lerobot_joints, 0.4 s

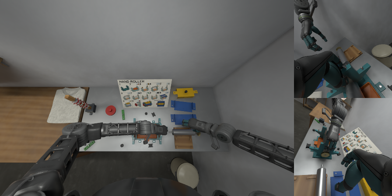R joints 37 92 -90 128 70 -13 -23, 276 -293 1004, 0 1 -100, 54 84 0, 63, tips 15 8 124, 24 85 125, 6 86 125, -10 40 66. L joints 36 23 -94 102 39 -38 -10, 247 -106 922, 4 -6 -100, 5 100 -6, 19, tips 15 -28 125, 21 -63 126, 4 -60 125, -12 -63 121. Torso joints 584. Base. Head 0 69. Camera 216 0 1722, 36 0 -93, 0 -100 0
{"right_j1.pos": 36.8, "right_j2.pos": 91.7, "right_j3.pos": -90.1, "right_j4.pos": 128.0, "right_j5.pos": 69.6, "right_j6.pos": -13.4, "right_j7.pos": -22.5, "right_grip.pos": 66, "right_thumb_x.pos": 15.0, "right_thumb_y.pos": 7.7, "right_thumb_z.pos": 124.4, "right_index_x.pos": 24.1, "right_index_y.pos": 85.5, "right_index_z.pos": 125.5, "right_middle_x.pos": 6.4, "right_middle_y.pos": 85.8, "right_middle_z.pos": 125.4, "right_ring_x.pos": -9.9, "right_ring_y.pos": 40.4, "right_ring_z.pos": 65.8, "left_j1.pos": 36.3, "left_j2.pos": 23.1, "left_j3.pos": -94.1, "left_j4.pos": 101.6, "left_j5.pos": 39.4, "left_j6.pos": -37.9, "left_j7.pos": -9.5, "left_grip.pos": 19, "left_thumb_x.pos": 15.3, "left_thumb_y.pos": -27.6, "left_thumb_z.pos": 124.5, "left_index_x.pos": 21.4, "left_index_y.pos": -62.9, "left_index_z.pos": 125.8, "left_middle_x.pos": 3.7, "left_middle_y.pos": -59.7, "left_middle_z.pos": 125.0, "left_ring_x.pos": -12.3, "left_ring_y.pos": -62.7, "left_ring_z.pos": 121.2, "t1.pos": 584.4, "forward.pos": 0.0, "left.pos": 0.0, "turn_left.pos": 0.0, "pan.pos": 0.0, "tilt.pos": 68.8}

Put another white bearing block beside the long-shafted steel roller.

{"right_j1.pos": 36.0, "right_j2.pos": 91.0, "right_j3.pos": -92.5, "right_j4.pos": 127.4, "right_j5.pos": 48.6, "right_j6.pos": -10.7, "right_j7.pos": 0.1, "right_grip.pos": 67, "right_thumb_x.pos": 15.0, "right_thumb_y.pos": 7.8, "right_thumb_z.pos": 124.5, "right_index_x.pos": 24.1, "right_index_y.pos": 86.5, "right_index_z.pos": 125.5, "right_middle_x.pos": 6.4, "right_middle_y.pos": 86.8, "right_middle_z.pos": 125.4, "right_ring_x.pos": -9.9, "right_ring_y.pos": 40.4, "right_ring_z.pos": 65.9, "left_j1.pos": 36.2, "left_j2.pos": 23.1, "left_j3.pos": -94.1, "left_j4.pos": 101.7, "left_j5.pos": 39.3, "left_j6.pos": -38.0, "left_j7.pos": -9.4, "left_grip.pos": 4, "left_thumb_x.pos": 15.3, "left_thumb_y.pos": -31.6, "left_thumb_z.pos": 123.5, "left_index_x.pos": 21.4, "left_index_y.pos": -59.9, "left_index_z.pos": 124.8, "left_middle_x.pos": 3.8, "left_middle_y.pos": -57.9, "left_middle_z.pos": 124.4, "left_ring_x.pos": -12.3, "left_ring_y.pos": -61.7, "left_ring_z.pos": 121.2, "t1.pos": 584.3, "forward.pos": 0.0, "left.pos": 0.0, "turn_left.pos": 0.0, "pan.pos": 0.1, "tilt.pos": 68.8}
